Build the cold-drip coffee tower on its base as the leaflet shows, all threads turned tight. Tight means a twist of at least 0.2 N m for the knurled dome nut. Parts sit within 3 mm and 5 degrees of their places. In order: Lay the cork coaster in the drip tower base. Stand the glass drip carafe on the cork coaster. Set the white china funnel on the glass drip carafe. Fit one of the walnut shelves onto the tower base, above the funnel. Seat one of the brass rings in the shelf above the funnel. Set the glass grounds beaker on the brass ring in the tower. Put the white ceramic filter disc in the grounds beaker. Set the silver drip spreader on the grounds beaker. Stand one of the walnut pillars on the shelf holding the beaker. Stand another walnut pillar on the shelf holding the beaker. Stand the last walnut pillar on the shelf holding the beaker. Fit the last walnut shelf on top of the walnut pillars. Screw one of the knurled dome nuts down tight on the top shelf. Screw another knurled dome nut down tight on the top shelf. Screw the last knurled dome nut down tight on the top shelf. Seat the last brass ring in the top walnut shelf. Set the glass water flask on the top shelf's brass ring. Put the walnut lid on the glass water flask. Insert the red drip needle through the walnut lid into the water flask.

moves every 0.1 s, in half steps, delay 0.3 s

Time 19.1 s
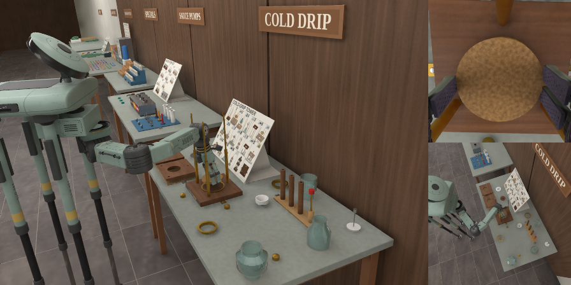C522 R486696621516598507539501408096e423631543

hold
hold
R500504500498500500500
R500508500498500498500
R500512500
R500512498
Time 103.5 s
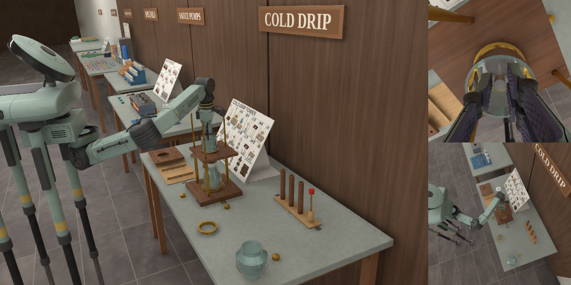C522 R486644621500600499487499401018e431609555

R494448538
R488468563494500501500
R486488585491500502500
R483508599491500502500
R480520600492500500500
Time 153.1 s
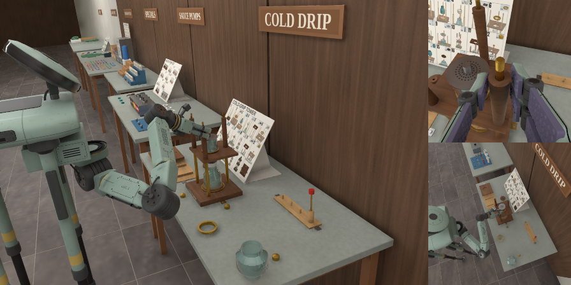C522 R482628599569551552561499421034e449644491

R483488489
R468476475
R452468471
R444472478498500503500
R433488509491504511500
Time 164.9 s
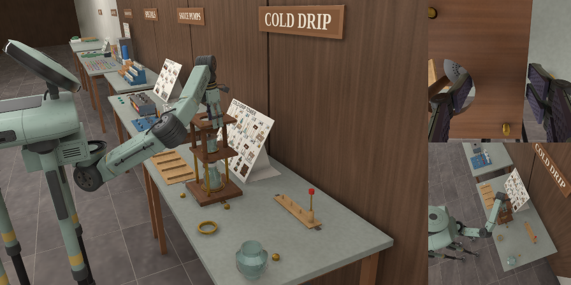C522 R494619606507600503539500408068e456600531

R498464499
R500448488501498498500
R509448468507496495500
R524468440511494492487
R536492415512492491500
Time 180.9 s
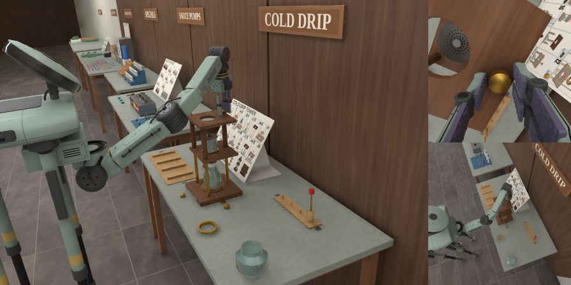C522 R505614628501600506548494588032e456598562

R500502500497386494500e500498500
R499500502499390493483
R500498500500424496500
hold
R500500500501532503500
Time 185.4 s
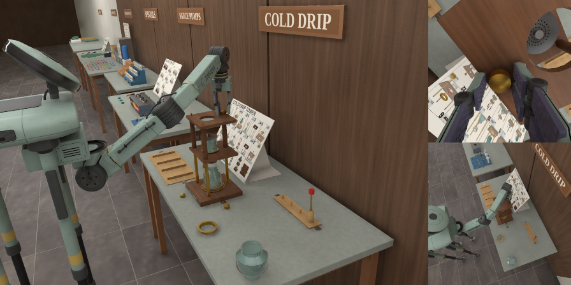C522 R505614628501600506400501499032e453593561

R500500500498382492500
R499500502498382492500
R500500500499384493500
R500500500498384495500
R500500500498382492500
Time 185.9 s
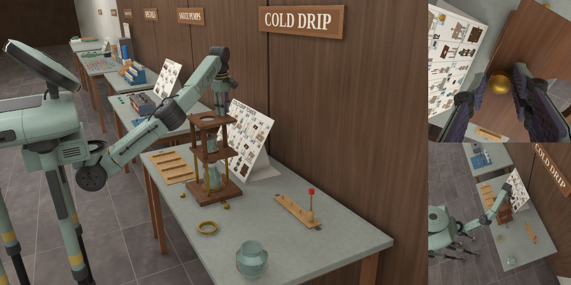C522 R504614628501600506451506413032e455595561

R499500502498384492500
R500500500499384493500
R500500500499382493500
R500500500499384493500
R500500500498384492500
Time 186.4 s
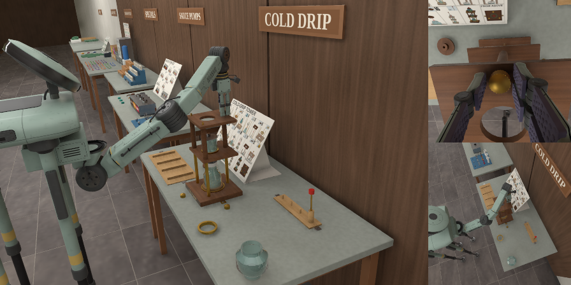C522 R504614628501600506551504414032e455597562

R500500500498384492500e496498503
R500500500497386494500
R500498500497384494500
R500500500499382493500e501498498
R500502500499382493500
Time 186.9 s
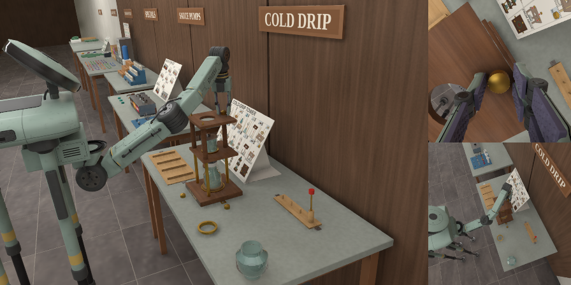C522 R505614628501600506600499501032e455598562

R501500498499384493500
R499500502499386493500e500498500
R500500500498386492500
R498500499498386492500
R500500500498384495500e500500500
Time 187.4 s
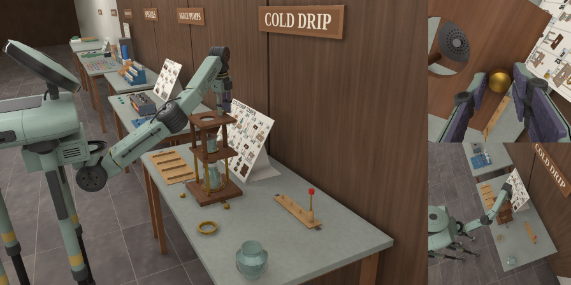C522 R505614628501600506548494588032e456598562

R502502501498384495500
R500500500499392493483
R500500500498422495500
R500498500499468497500
R500498500500532500500
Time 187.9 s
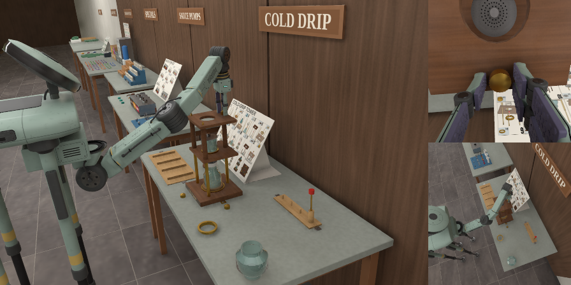C522 R505614628501600506448495585032e456598562

R500498500502584505500
R500500500502610508500
R500498500502616508500
R500498500502616508500e492488498
R500498500503614506500
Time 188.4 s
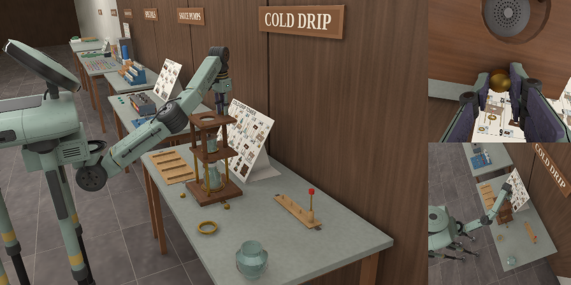C522 R505614628501600506461495592024e456597562

R500498500503614506500
R500498500503618506500
R500498500503616506500
R500498500503616506500
R500498500503616506500
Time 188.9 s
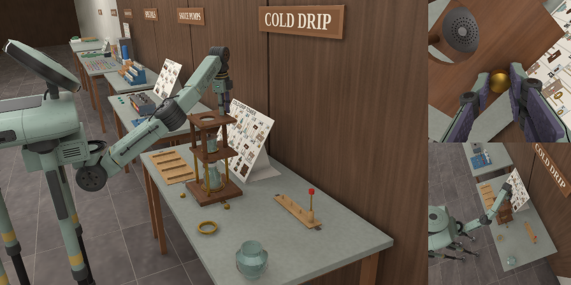C522 R504614628501600505560495580023e454595562

R500498500502618508500
R502498501502616508500
R502498501502614508500
R502498501502618508500
R502498501502616508500
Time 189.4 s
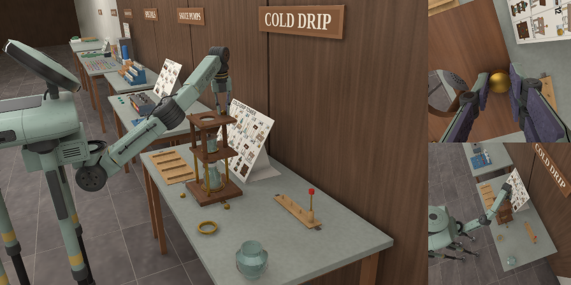C522 R504614628501600506599499488023e453593561

R502498501502614508500e501502503
R502498501502614508500
R502498501505616507500e503502499
R502498501503618506500
R502498501503618506500e501504498
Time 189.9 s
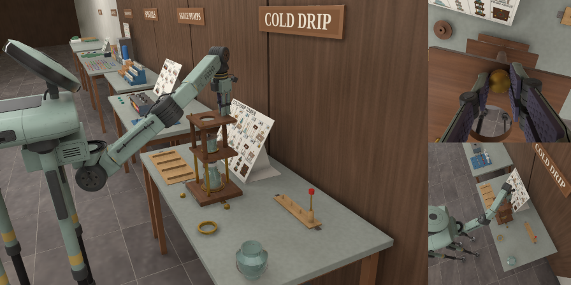C522 R504614628501600505539504408024e452592561

R503498499503618506500
R503498499505616507500e502502497
R503498499503618506500
R503498499503618506500e502502497
R503498499502616505500
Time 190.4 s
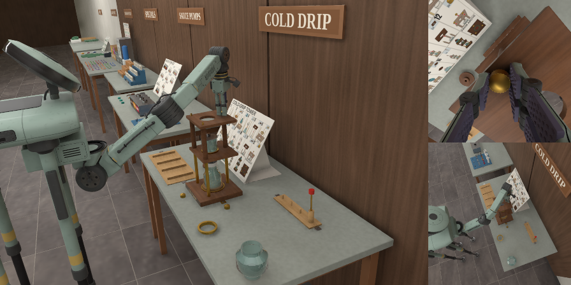C522 R504614628501600505440505420024e452592561

R501498498503616506500e502500497
R501498498502608505500
R501498498502578505500
R501498498501540503500e503502502
R501498498500516500500
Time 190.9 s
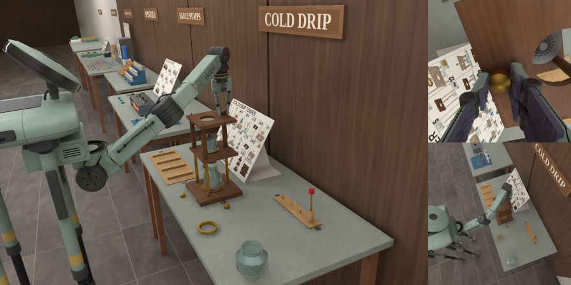C522 R504614628502600506401501512023e452592560

R501498498500504500490
hold
R500498500500500500500
hold
hold
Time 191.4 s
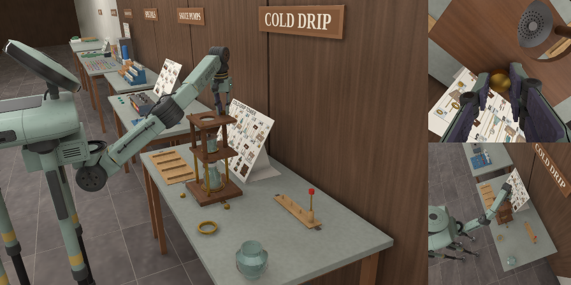C522 R504614628502600506408499539023e452592560

R501498498500500500510
R501498498500492500500
R501498498499454497500
R499500502498412495500
R499502502499390493500
R499502502499384493500
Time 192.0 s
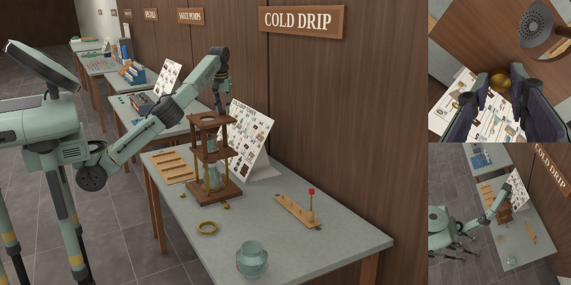C522 R505614627502600506406499534031e453592561

R501500498498382492500
R500500500498384492500
R500500500498386492500
R500500500497386494500
R500500500497384494500
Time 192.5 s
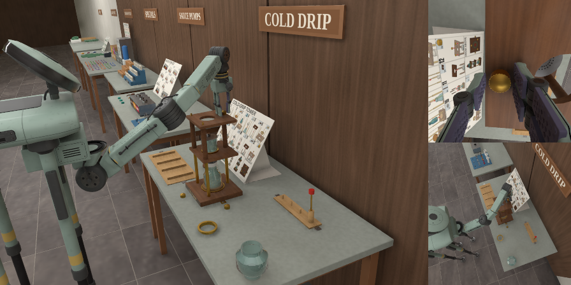C522 R505614628502600506421505440033e454595561

R499500502499384493500
R500500500499382493500
R500500500499384493500
R499500502499384493500
R500500500498386492500
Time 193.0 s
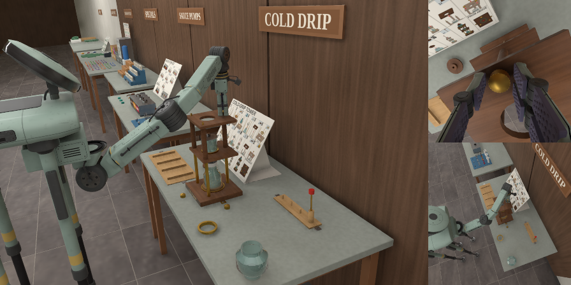C522 R504614628501600506513506401033e455597562

R500500500498384492500
R500500500498384492500
R500502500498382495500e497498501
R500500500498386495500
R500498500499386493500
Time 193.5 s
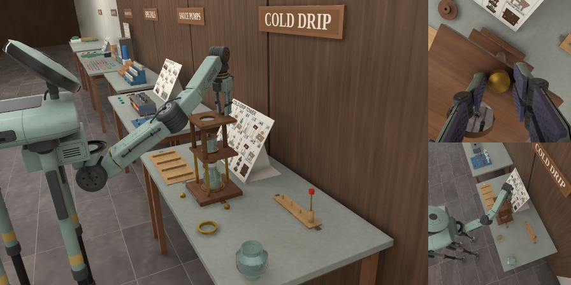C522 R504614628501600506592501462033e456598562

R500500500499386493500
R500502500498386492500e498496499
R499500502498386492500
R500498500498384492500
R500500500498384495500
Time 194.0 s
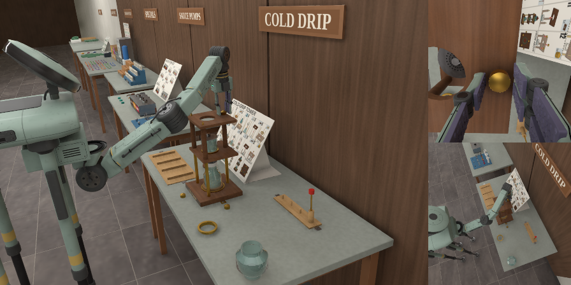C522 R505614628501600506579496561033e456598562

R500502500498384495500e499498497
R500500500499384493500
R500498500499384493500
R500500500499390493482
R500502500498422495500
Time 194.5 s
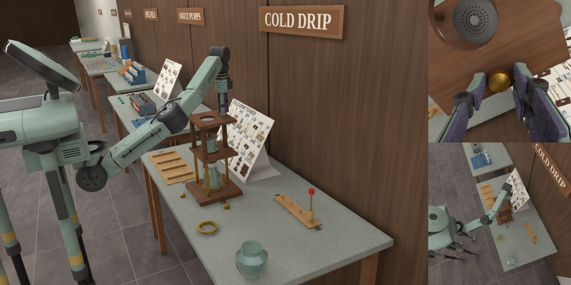C522 R504614628501600506488494599033e456597562

R500500500e497494498
R500498500499530502500
R499498502502584505500
R499498502502610505500
R499498502503614506500
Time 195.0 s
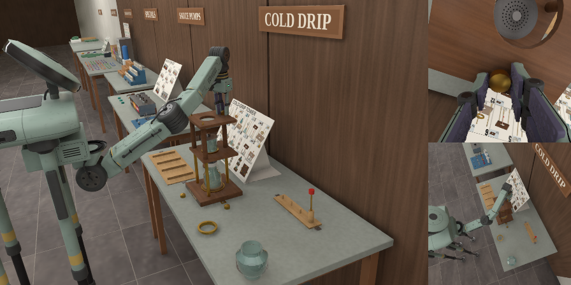C522 R505614628501600506431497572024e456597562

R502498501503614506500
R502498501505618507500
R502498501505616507500
R502498501503616506500
R502498501503616506500
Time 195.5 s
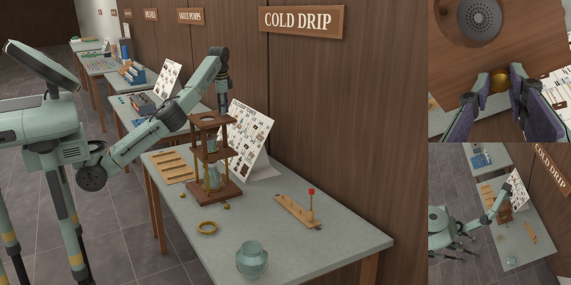C522 R504614628501600504522495597024e455596562

R502498501502614505500
R502498501502614505500
R502498501502614505500
R502498501503616506500
R503498499503618506500
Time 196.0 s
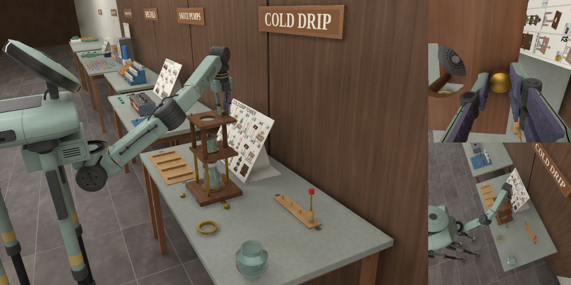C522 R504614628500600505596498529023e454594562

R503498499502616505500
R503498499501618507500
R503498499502618508500e500500500
R501498498503614506500
R501498498503614506500e502502497
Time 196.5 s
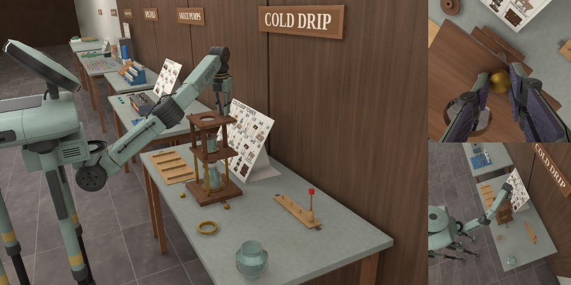C522 R504614628501600506573503432023e452592561

R501498498502616508500
R500498500502616508500e502504501
R500498500503616506500
R500498500503614506500e501500498
R500498500502616508500
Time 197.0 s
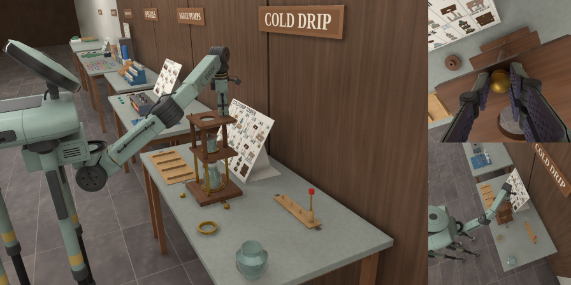C522 R504614628501600506477506403023e452592561

R500498500502616508500e501502503
R500498500501614507500
R500498500501616507500e501502503
R500498500502608508500
R500498500503576506500
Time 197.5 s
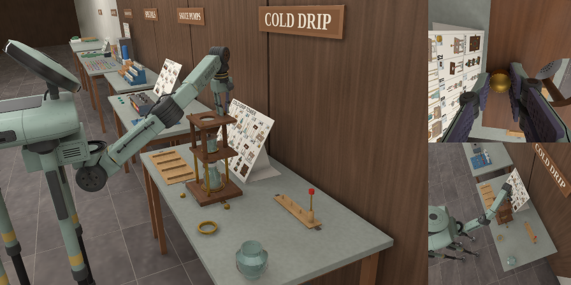C522 R505614628502600506404504472023e452592561

R500498500503542504500
hold
hold
hold
R499498502499502502510
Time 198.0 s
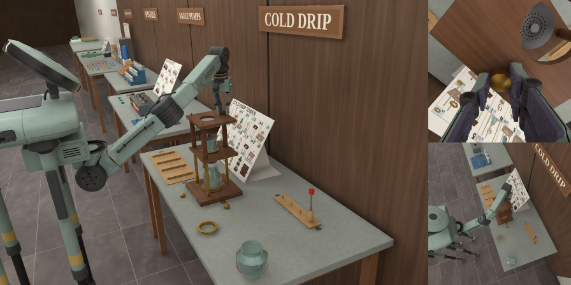C522 R505614628502600506408500538023e452591560

R499498502500494500509
R499498502501456498500
R500498500500412496500
R500498500498390495500
R500498500499386493500
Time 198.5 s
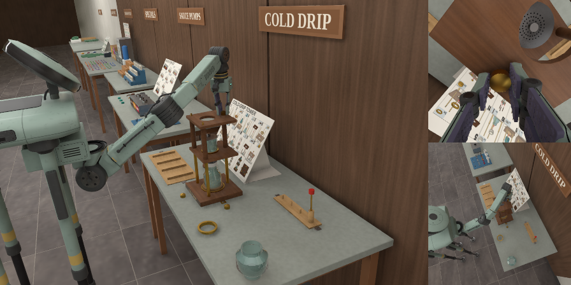C522 R505614628502600506404500528023e452592560

R500500500499384493500
R500502500498388492500
R500502500498386492500
R500500500499388493500
R500500500498386495500
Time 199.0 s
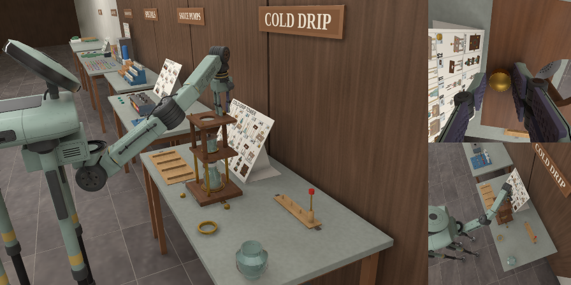C522 R504614628501600506426505433033e454594561

R500500500498386492500
R500500500498384492500
R500500500499386493500
R500500500498388495500
R500500500499388493500
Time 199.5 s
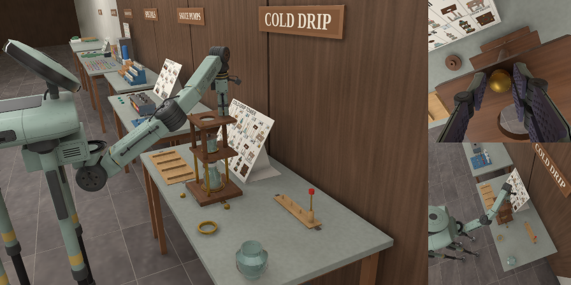C522 R504614628501600506520506402033e455596561

R500500500499388493500
R500500500498386492500
R500500500498386492500
R500500500499392493483e500498500
R500500500500424496500
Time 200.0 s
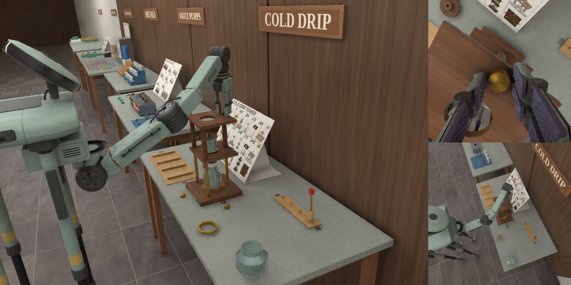C522 R505614628501600506594501465033e456598562

hold
R500500500499530502500
R502500501500584504500
R502500501501610507500
R502500501502616508500
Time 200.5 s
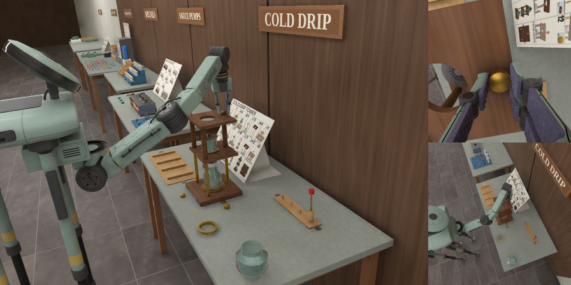C522 R504614628501600506599498510024e456597562

R502500501502616508490
R502500501502616505500
R503500499502618505500
R503500499503616506500
R503500499502614508500
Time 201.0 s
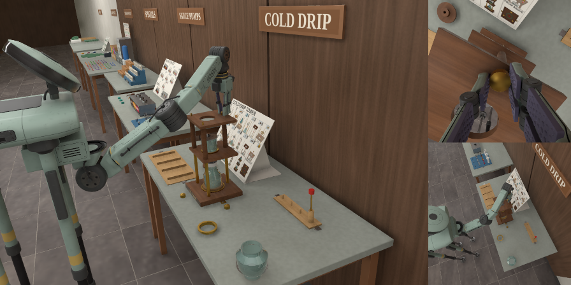C522 R504614628501600505562504422023e455596562

R503500499502618508500
R503500499503616506500
R501500498503618506500
R501500498503616506500
R501500498501614507500
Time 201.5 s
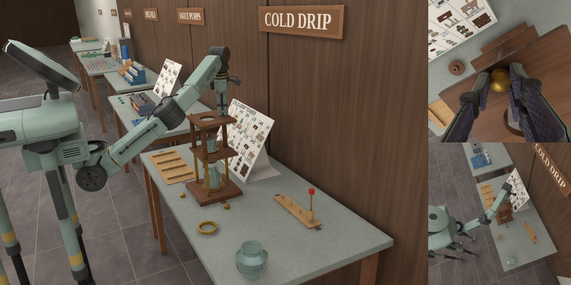C522 R504614628501600506465506407023e453594561

R501500498501612507500
R501500498501614507500e499500502
R501500498502614508500
R500498500502608508500e503504504
R500498500502578505500
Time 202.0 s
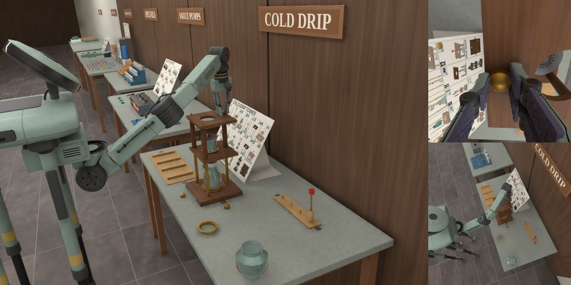C522 R504614628502600506402503482023e452592560

R500498500500542504500
R500498500501516503500
hold
hold
hold
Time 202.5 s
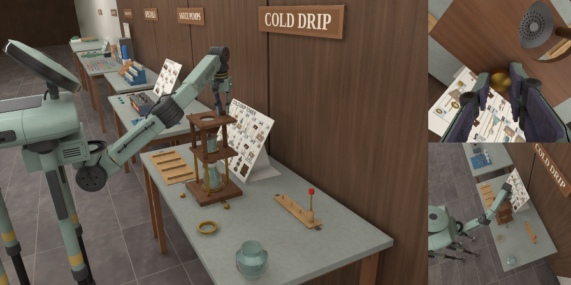C522 R505614628502600505408499539023e452592561

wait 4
R500496500502500501510
R500496500500494500500
R500498500499458497500
R500502500498418495500
R500502500498398495500
R500500500498394495500
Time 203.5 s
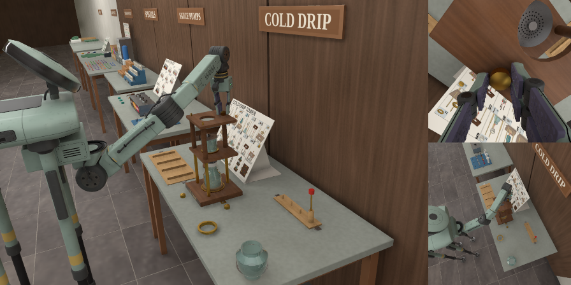C522 R504613628502600506407500536033e452592561

R499500502498394495500
R500502500499392493500
R500502500499396493500
R500500500499394493500
R499498502498392495500
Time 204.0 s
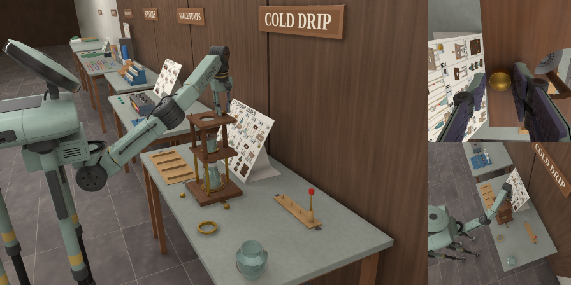C522 R504614628501600506415504448033e454594561

R500500500497394494500
R500500500499392493500
R500500500499394493500
R500500500499396493500
R499500502499394493500
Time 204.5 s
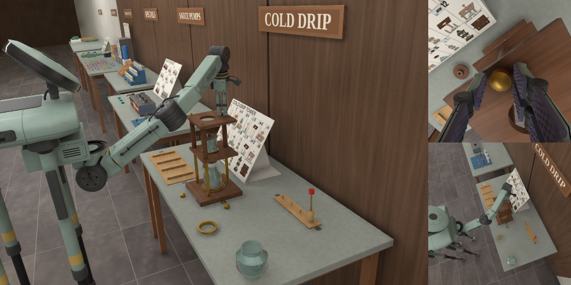C522 R504614628501600506495506400033e455596562

R500500500497396494500
R500500500497402494482
R500500500500428496500
R501500498501468498500
R501500498501526503500
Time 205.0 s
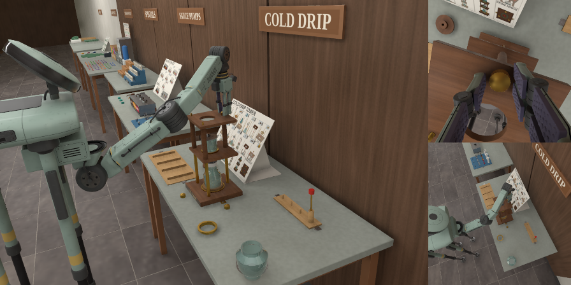C522 R504614628501600506578503438033e455597563

R500500500500574504500
R502500501500598504500
R502500501502602505500
R502500501503606506500
R502500501503606506500
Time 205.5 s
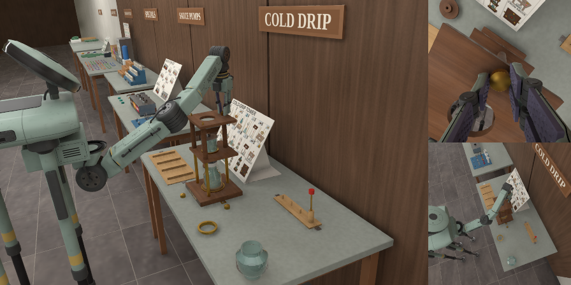C522 R504614628501600506572503430024e455597562

R500500500503604506500
R500500500502602505500
R500500500501600507500
R500500500502598508500
R500500500502568505500
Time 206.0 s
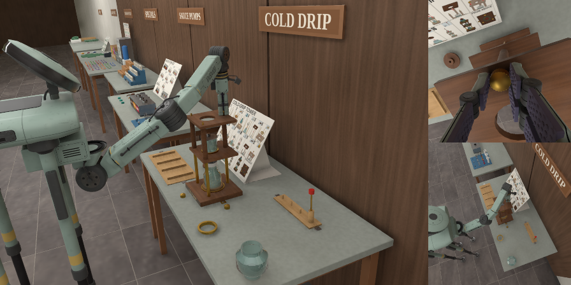C522 R504614628502600506486506401023e454595561

R500500500501538503500
hold
R500500500500504500500
hold
hold
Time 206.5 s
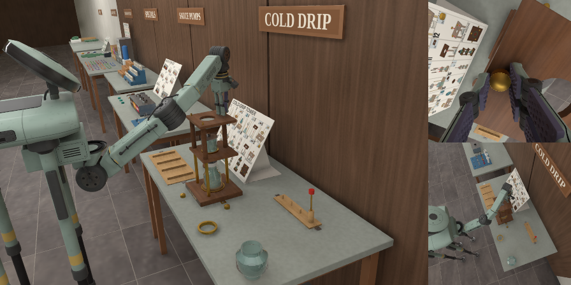C522 R505614628501600506432505427024e454594562

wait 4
R499502502501542503500
R499502502502582505500
R499500502502602505500
R501500503502604505500
R501500503502604505500
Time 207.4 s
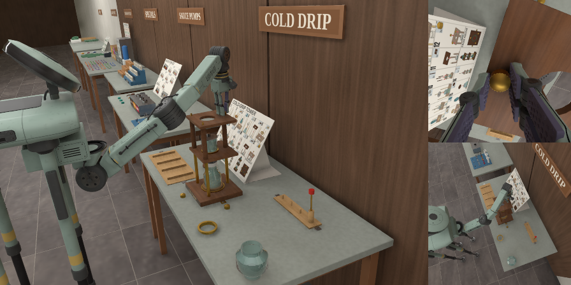C522 R505614627501600506414504449024e453594561

R500500500502598505500
R499500502503570504500
R499500502503540504500
R501500503502516501500
hold
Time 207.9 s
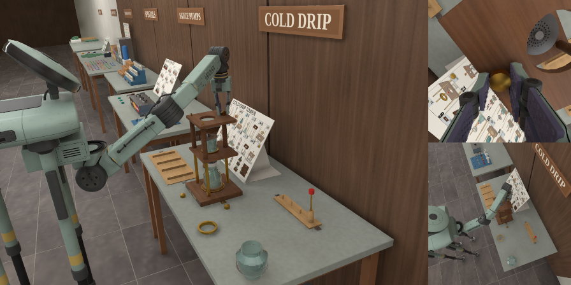C522 R504614627502600506404500529024e452592561

R501500503500502500500
hold
hold
R501500503500500500510
R501500503501494498500
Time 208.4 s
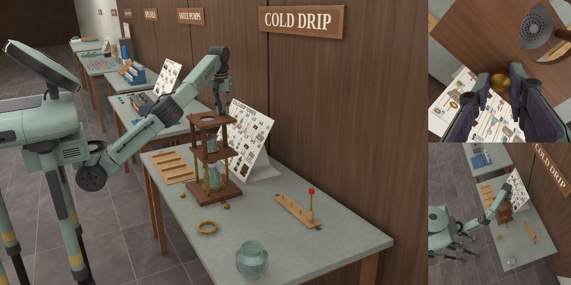C522 R504614627501600505407499536023e452591561

R501500503502458497500
R501500498500420496500
R501500498498400495500
R500500500498394495500
R499500502499394493500
